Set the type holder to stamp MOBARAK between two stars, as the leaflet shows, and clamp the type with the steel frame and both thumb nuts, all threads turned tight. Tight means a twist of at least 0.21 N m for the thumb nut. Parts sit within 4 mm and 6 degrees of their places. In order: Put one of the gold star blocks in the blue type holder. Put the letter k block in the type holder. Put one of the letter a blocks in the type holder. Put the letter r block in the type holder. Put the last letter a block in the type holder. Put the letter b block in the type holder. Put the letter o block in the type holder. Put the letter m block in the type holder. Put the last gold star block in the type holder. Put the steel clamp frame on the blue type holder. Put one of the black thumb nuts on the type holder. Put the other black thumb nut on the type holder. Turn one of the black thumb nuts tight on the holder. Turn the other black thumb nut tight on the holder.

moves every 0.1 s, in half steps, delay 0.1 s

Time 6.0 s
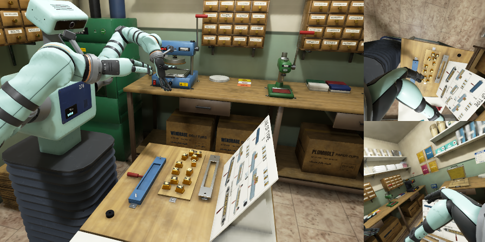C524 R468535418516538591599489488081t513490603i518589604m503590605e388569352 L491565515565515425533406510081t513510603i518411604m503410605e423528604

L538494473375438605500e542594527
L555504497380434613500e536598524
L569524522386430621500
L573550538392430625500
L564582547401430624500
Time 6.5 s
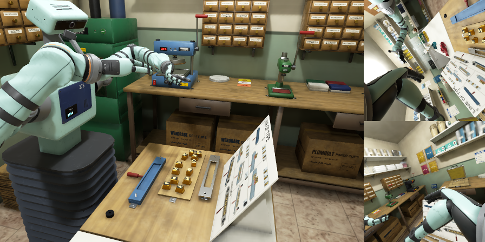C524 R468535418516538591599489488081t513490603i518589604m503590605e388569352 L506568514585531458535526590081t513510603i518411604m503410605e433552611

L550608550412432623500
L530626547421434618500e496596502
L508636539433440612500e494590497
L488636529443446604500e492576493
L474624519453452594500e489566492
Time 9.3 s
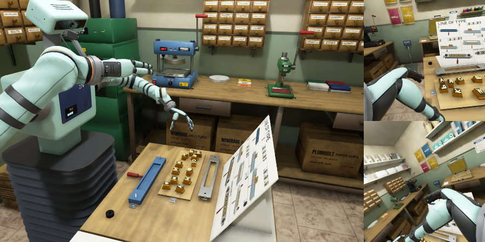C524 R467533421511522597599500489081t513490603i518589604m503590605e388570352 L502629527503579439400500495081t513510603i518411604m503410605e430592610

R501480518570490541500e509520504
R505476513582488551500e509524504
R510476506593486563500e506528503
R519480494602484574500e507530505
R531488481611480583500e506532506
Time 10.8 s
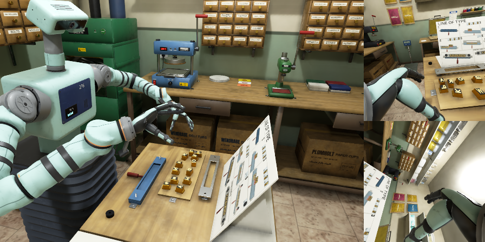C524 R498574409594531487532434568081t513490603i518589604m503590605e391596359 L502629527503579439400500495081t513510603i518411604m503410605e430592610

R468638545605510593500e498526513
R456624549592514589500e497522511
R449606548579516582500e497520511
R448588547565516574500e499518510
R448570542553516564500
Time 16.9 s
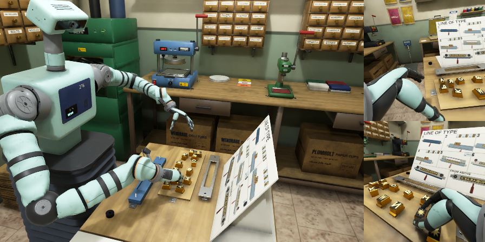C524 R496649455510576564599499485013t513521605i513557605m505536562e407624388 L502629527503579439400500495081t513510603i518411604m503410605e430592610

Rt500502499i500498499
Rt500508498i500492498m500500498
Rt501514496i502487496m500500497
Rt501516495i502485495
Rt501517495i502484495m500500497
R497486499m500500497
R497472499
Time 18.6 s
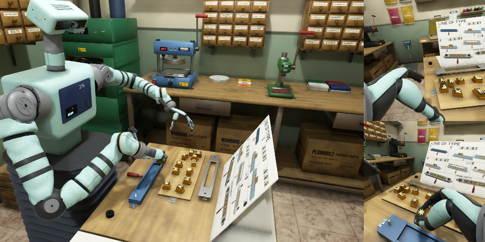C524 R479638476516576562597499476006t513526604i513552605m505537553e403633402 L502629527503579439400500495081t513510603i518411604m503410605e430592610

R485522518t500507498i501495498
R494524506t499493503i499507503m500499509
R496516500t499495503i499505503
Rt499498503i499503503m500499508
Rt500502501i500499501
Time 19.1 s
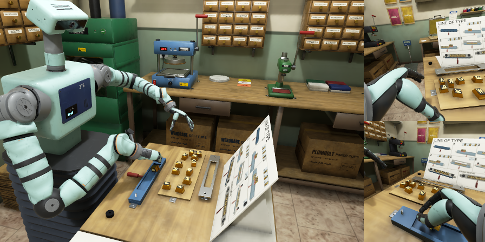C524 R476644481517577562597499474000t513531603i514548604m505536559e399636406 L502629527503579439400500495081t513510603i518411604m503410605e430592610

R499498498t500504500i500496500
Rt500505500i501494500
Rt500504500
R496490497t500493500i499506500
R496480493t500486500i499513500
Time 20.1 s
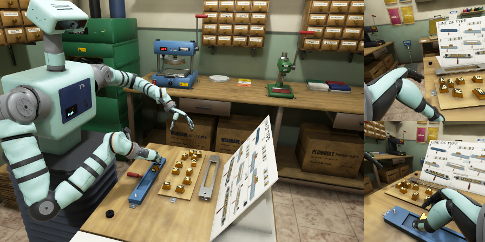C524 R473640472516579559597500474021t513516605i513563606m505536562e397635401 L502629527503579439400500495081t513510603i518411604m503410605e430592610

R488496457495500503500
R493496474496500502500
hold
hold
R497498499
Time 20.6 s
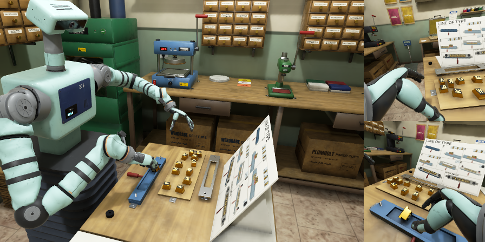C524 R471639462515582556597500474023t513514605i512564606m505536562e394632393 L502629527503579439400500495081t513510603i518411604m503410605e430592610

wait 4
R496498497
hold
hold
hold
R499492503494492501500t500501500
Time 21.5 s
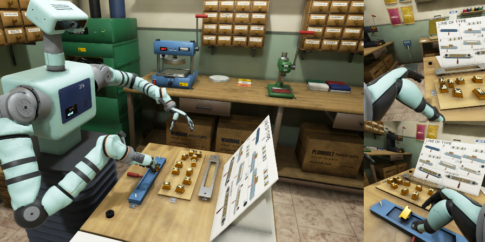C524 R471639462515582556597500474023t513514605i512564606m505536562e394632393 L502629527503579439400500495081t513510603i518411604m503410605e430592610

R500486504488482502500
R502486508476468502500
R501490515467456502500
R502492520459448500500
R502492520456442494500
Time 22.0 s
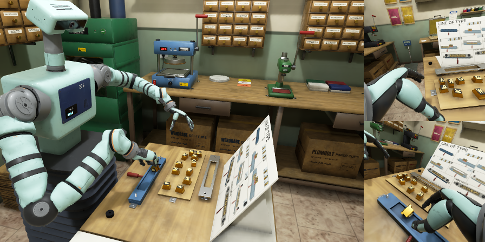C524 R471638464502591542600499497022t513515605i512564606m505536562e405626390 L502629527503579439400500495081t513510603i518411604m503410605e430592610

R500492521456440490500
R497492520457440484500
R496492518460440481500
R494492519464442476500
R494494519466442471500
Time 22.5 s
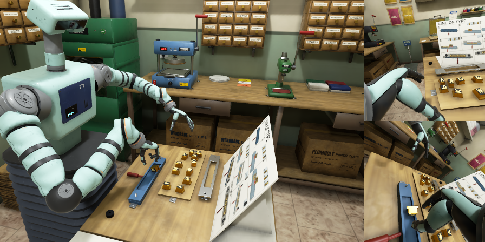C524 R471637468502600501586498552022t513515605i512564606m505536562e422614390 L502629527503579439400500495081t513510603i518411604m503410605e430592610

R493496517468442467500
R492496515475444466500
R493496513481450469500
R495496507488462474500
R496498505493476483500
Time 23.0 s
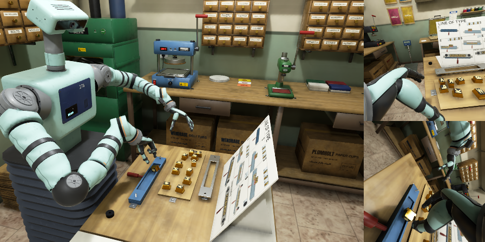C524 R471636473536592484547497588022t513515605i512564606m505536562e427609389 L502629527503579439400500495081t513510603i518411604m503410605e430592610

R496498502498488492500
hold
R499496498500500500500
hold
R497500499
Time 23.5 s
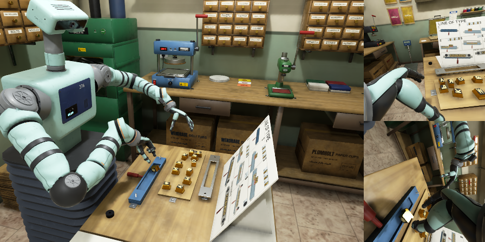C524 R471636474545588486536497593022t513515605i512564606m505536562e426608388 L502629527503579439400500495081t513510603i518411604m503410605e430592610

R501510497
R507520496
R512528493500502500500
R512532493
R507530496500502500500
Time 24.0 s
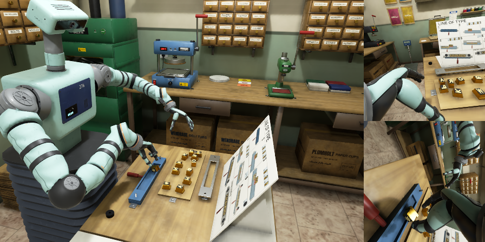C524 R474642473544588485537497593022t513515605i512564606m505536562e425610388 L502629527503579439400500495081t513510603i518411604m503410605e430592610

R501524497
R498520496
R497516499
R497508499
hold
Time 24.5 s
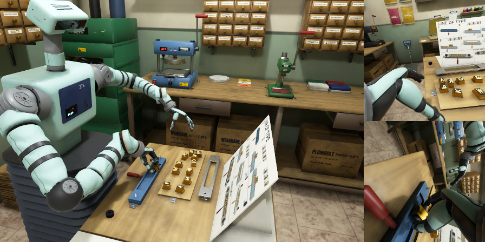C524 R474648473544588485537497593022t513515605i512564606m505536562e422613389 L502629527503579439400500495081t513510603i518411604m503410605e430592610

hold
R497498499
Rt500504500i500495500
Rt500506500i500493500
Ri500493500
Rt500505500i500492500
Rt500505500i501492500
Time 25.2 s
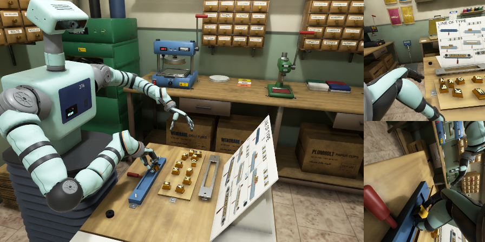C524 R474649473544588485537497593014t513520605i512557606m505536562e422613389 L502629527503579439400500495081t513510603i518411604m503410605e430592610

Rt500505500i501492500
Rt500506498i501492497
Rt501512496i502487495m500500498
R499496498t502518494i503483493m500500497
R499484498
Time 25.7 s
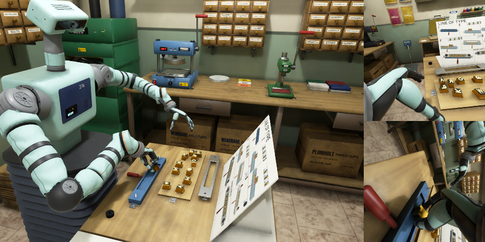C524 R474649473544588485537497593011t513521605i513553606m505536561e422613389 L502629527503579439400500495081t513510603i518411604m503410605e430592610

R499470498500502500500i503483494m500500497
R503464494502516504500m500500497
R510462490504532507500
R517474486506548511500m500500497
R524488482508560514500
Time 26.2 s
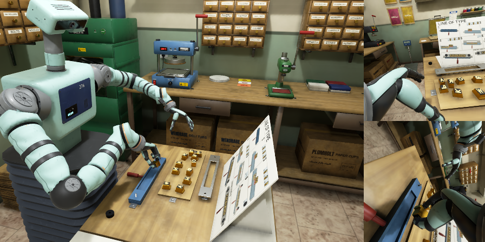C524 R476641471538590480552497585010t513522604i514553606m505537557e424612390 L502629527503579439400500495081t513510603i518411604m503410605e430592610

R525496479512568514500
R526496477514570513500m500500498
R526496477515570510500
R526496477515570508500
R525496475516572505500m500501499
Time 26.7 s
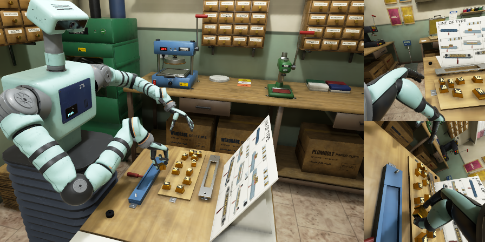C524 R483641465510597476593499537010t513522604i514553606m506537554e424620402 L502629527503579439400500495081t513510603i518411604m503410605e430592610

R522498474517570502500e501514543
R520502478516562500500e513496520
R517504481513550500500e515488508
R511512487508536498500e507494505
R504520491505522497500
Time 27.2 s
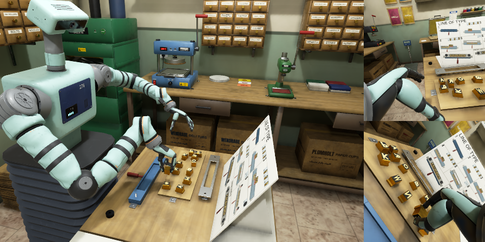C524 R489642460498599489598500481010t513522604i514553606m506538553e425622411 L502629527503579439400500495081t513510603i518411604m503410605e430592610

R502524495504510498500
R499524498
R499522498
R496520497
R496510497
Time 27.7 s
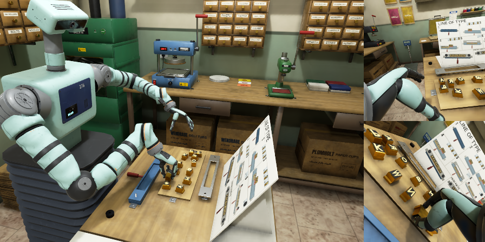C524 R490650459498600491597500474010t513522604i514553606m506538553e424623410 L502629527503579439400500495081t513510603i518411604m503410605e430592610

R497500499500500500500t503517495
hold
hold
R497498499t501509498i500491497
Rt499500500i500500501
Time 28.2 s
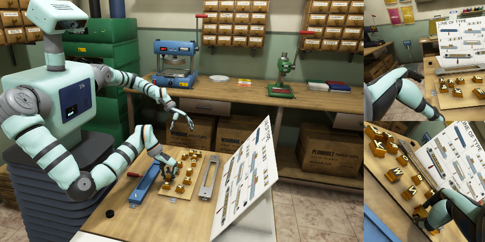C524 R490651459498600491597500474011t514522604i514553606m506538553e424623410 L502629527503579439400500495081t513510603i518411604m503410605e430592610

Rt499499500i500501500
Rt500498500i501501500
Rt500498500i501502499
Rt500498500i500503500
Rt500493500i500511500m500499503
Ri499512500m500499506
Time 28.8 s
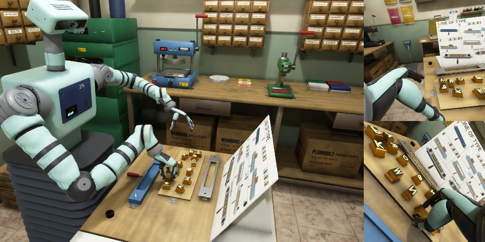C524 R490651459498600491597500474015t513519605i514555606m506538553e424623410 L502629527503579439400500495081t513510603i518411604m503410605e430592610

Rt500497500i499512499m500499506
Ri499507499m500500505
Ri499501500m500500504
Ri500497500
R497490499i500495500
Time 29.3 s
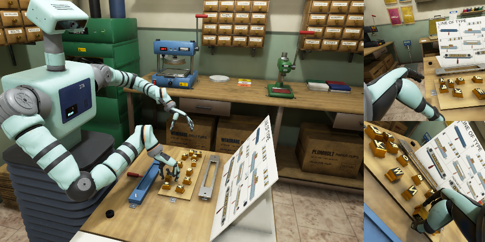C524 R490651459498600491597500474026t513514605i513569605m506536561e424623410 L502629527503579439400500495081t513510603i518411604m503410605e430592610

R497478499
R497466499498496501500
R497456499494488501500
R494462501489472501500e518478483
R490478503482454501500e521470463
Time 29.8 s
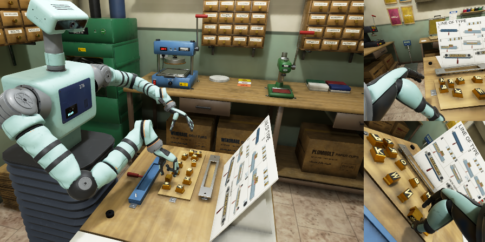C524 R490644459498599489598500478023t513514605i513564605m506536562e425622411 L502629527503579439400500495081t513510603i518411604m503410605e430592610

R487490505478442501500e517466456
R486496503477436499500e513464452
R485498501475434496500e509464450
R483500502475434491500e505464451
R481500503478434489500
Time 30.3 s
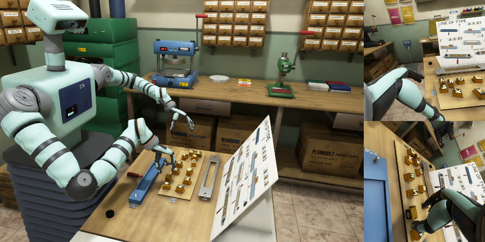C524 R487642460511595470595499531023t513514605i513564605m506536562e429613399 L502629527503579439400500495081t513510603i518411604m503410605e430592610

R483498502479432486500
R484498500481434483500
R481500499483434482500
R483500498487436480500
R486500499491440480500
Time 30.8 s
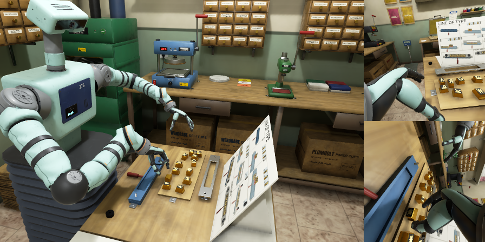C524 R484642460545584468558500581023t513514605i513564605m506536562e427604386 L502629527503579439400500495081t513510603i518411604m503410605e430592610

R487500498493450483500
R492500498496464489500
R495498498499480494500
R496498497501492497500
hold
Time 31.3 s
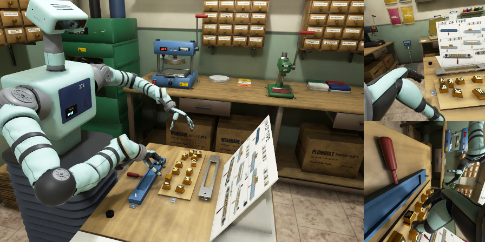C524 R482642461565575485522500598023t513515605i513564605m506536562e424597377 L502629527503579439400500495081t513510603i518411604m503410605e430592610

hold
R506502499500504500500
R516510496500508500500e507506510
R520516496500510500500
R521518497499510498500
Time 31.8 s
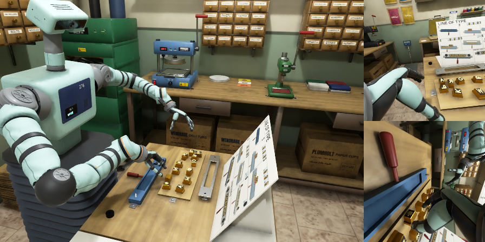C524 R484644460565575484524500597023t513515605i513564605m506536562e425598378 L502629527503579439400500495081t513510603i518411604m503410605e430592610

R514518497
R504518498502502499500
R499518498
R497514499
R497508499
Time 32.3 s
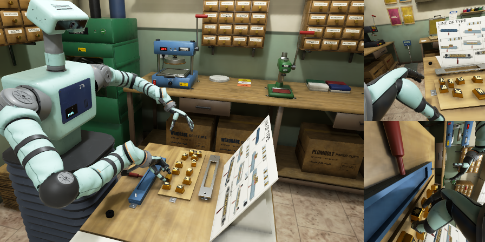C524 R488649460564574481528500596023t513515605i513564605m506536562e424602380 L502629527503579439400500495081t513510603i518411604m503410605e430592610

hold
hold
hold
Rt500505500i500496500
hold
Rt499505500i500496500
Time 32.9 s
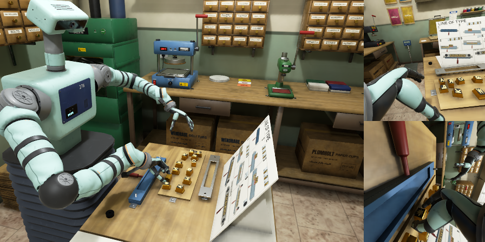C524 R488651460564574481528499596020t513517605i513562605m506536562e424603380 L502629527503579439400500495081t513510603i518411604m503410605e430592610

Rt499505500i500496500
Rt500505500i500496500
Rt500505500i500496500
Rt500499500i500496500
Rt500501500i500499500
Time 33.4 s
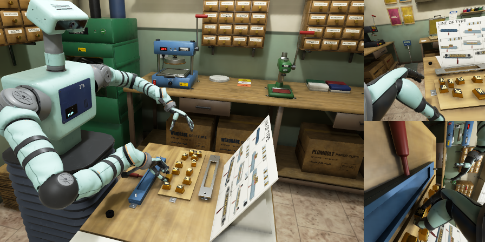C524 R488651460564574481528499596012t513522605i513556605m506536562e424603380 L502629527503579439400500495081t513510603i518411604m503410605e430592610

Rt501507498i501494499m500500499
Rt501515496i501489497m500500497
Rt501518494i502485495
Rt501516495m500500497
R497488499t501516495i502484495m500500497
R497474499
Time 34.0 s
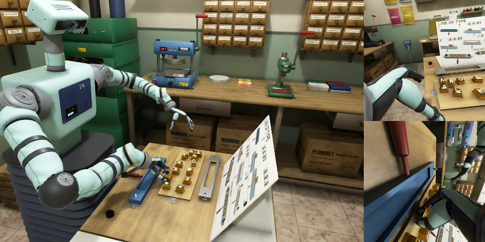C524 R488651460564574481528499596009t513525604i513556605m506536559e424603380 L502629527503579439400500495081t513510603i518411604m503410605e430592610

R497460499500502500500i503484495m500500497
R496450500501504502500
R496452505505512513500
R494462515510528527500m500500498
R493474520518540538500e533490532
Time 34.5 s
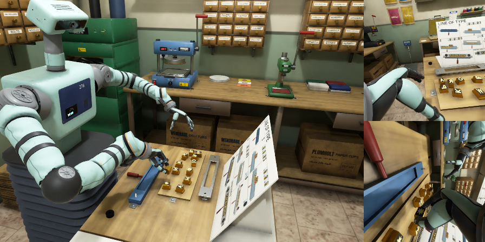C524 R487640461557579479535499593009t513524604i514555605m506536555e427597380 L502629527503579439400500495081t513510603i518411604m503410605e430592610

R490486524524548544500e531498536
R490492524531554545500m500501499e521508534
R489494522536554542500
R488494520541554537500
R487496518543554533500
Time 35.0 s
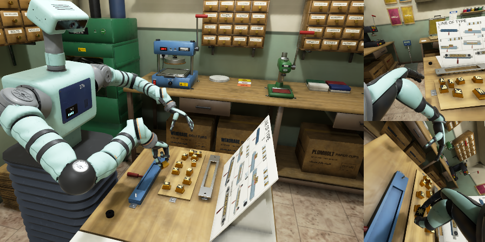C524 R484639468512599488575499566010t513524604i514555605m506537553e433598388 L502629527503579439400500495081t513510603i518411604m503410605e430592610

R486496517548554529500
R484498516551554522500
R482498517553554517500
R482500517554554512500
R480500518556552506500
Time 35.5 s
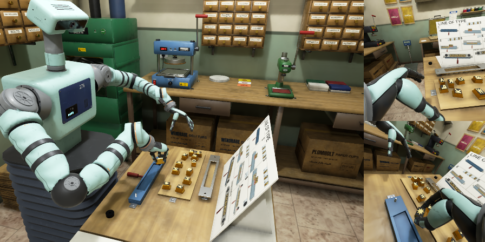C524 R479638474494593535598499519010t512524604i514555605m506537553e426610389 L502629527503579439400500495081t513510603i518411604m503410605e430592610

R480502518555552500500
R481506515548548497500
R483514514538538495500
R487522509524524494500t503516495
R493526504511512496500
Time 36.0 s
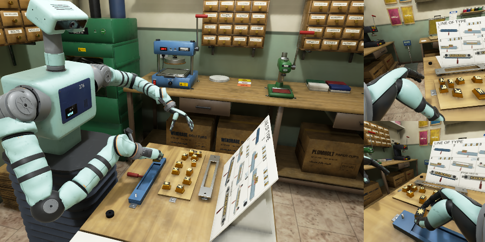C524 R476641480516570570597500477010t512524604i514555605m506537553e404631397 L502629527503579439400500495081t513510603i518411604m503410605e430592610

R496522502505506497500
hold
hold
hold
R493502499497504499500
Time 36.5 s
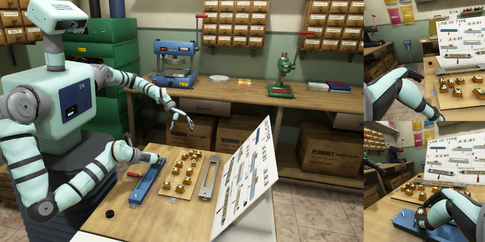C524 R476644480520567572596499473010t513524604i514555605m506537553e398634400 L502629527503579439400500495081t513510603i518411604m503410605e430592610

R491506500497506499500
R494510501497504499500
R497512499e500500500
R497508499
R498504501
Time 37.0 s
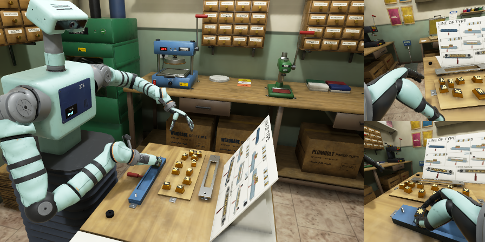C524 R475648481523568570595498470010t513524604i514555605m506537553e396636401 L502629527503579439400500495081t513510603i518411604m503410605e430592610

hold
R498498501
R498500501
hold
hold
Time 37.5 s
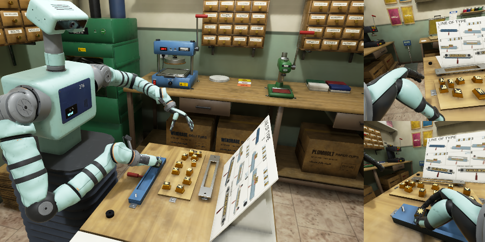C524 R475648481523568570595498470009t514525604i514556605m506537553e396636402 L502629527503579439400500495081t513510603i518411604m503410605e430592610

hold
Li499500500m500506500
Li498500500m500528495
Li496500500m501547477
Li496500500m501543464
Lm503524467
hold
